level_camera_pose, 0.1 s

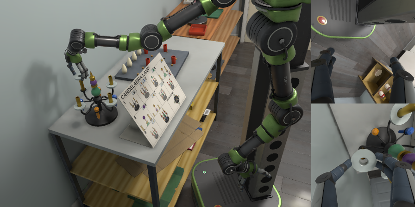R -465 801 1281, 1 100 0, 82 0 -57, 51, tips 0 -34 145, 12 35 147, -12 35 147. L 398 1216 865, 39 92 7, 91 -39 16, 126, tips 0 75 145, 12 -74 147, -12 -74 147. Base. Camera 1810, -5 62 78, 100 7 0
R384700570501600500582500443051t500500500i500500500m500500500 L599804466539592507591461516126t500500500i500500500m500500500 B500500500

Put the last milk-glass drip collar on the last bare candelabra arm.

R384701571500600500582500443037t500510498i500492499m500491499
